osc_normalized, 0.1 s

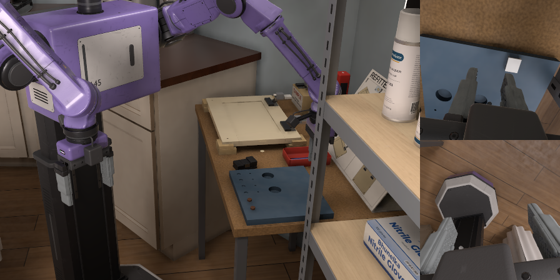R 340 -250 981, 0 0 -100, -1 -100 0, 94. L 550 352 887, -1 0 -100, 77 -64 -1, 33. Base. Camera 1145 -757 1548, -60 67 -44, 74 67 1

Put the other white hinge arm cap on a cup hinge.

[0.000, 0.000, 0.000, 0.000, 0.000, 0.000, -1.00, 0.016, -0.020, -0.061, 0.000, 0.000, 0.000, 0.30, 0.000, 0.000, 0.000]
